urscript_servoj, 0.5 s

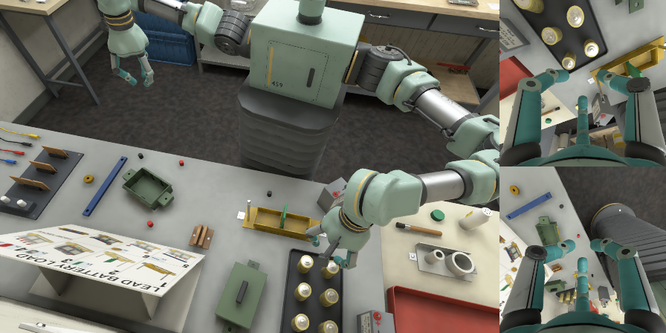R joints 154 77 -119 126 -114 140 42, 290 -386 298, 0 0 -100, -70 71 0, 27, tips 0 -22 146, 19 11 147, -19 10 146. L joints 102 45 -97 103 -116 109 -57, 492 232 165, 0 -1 -100, 19 -98 1, 49, tips 0 33 147, 28 -16 147, -28 -16 146. Torso joints 368. Base. Camera 762 124 776, -54 -20 -82, -38 92 2
servoj([2.6842, 1.3474, -2.0839, 2.1956, -1.9841, 2.4432, 0.7248]) # right
rq_move(206) # right
set_thumb([0.000, -0.022, 0.146]) # right
set_index([0.019, 0.011, 0.147]) # right
set_middle([-0.019, 0.010, 0.146]) # right
servoj([1.7859, 0.7873, -1.6858, 1.7968, -2.0182, 1.8969, -0.9881]) # left
rq_move(166) # left
set_thumb([0.000, 0.033, 0.147]) # left
set_index([0.028, -0.016, 0.147]) # left
set_middle([-0.028, -0.016, 0.146]) # left
set_torso([0.368])
set_base([0.000, 0.000, 0.0000])

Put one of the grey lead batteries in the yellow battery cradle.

set_index([0.020, 0.011, 0.146]) # right
set_middle([-0.019, 0.011, 0.147]) # right
servoj([1.8276, 0.8116, -1.7972, 1.3707, -2.0023, 1.9039, -1.4367]) # left
rq_move(140) # left
set_thumb([0.000, 0.042, 0.147]) # left
set_index([0.035, -0.020, 0.147]) # left
set_middle([-0.036, -0.021, 0.146]) # left
set_base([0.000, 0.000, 0.0001])
